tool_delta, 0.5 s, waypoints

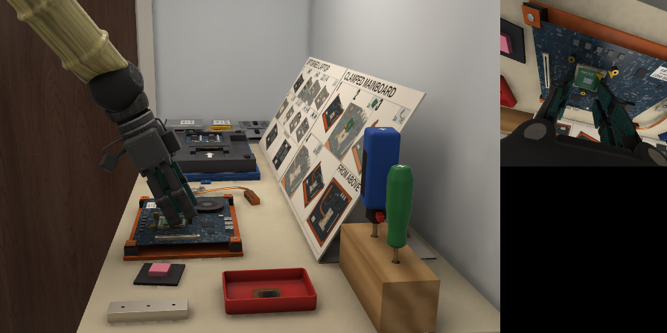R -120 309 876, 41 91 3, -8 0 100, 43. Base. Camera 365, 0 26 97, 100 0 0

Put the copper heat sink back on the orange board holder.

R491505481500501500499 B500500500
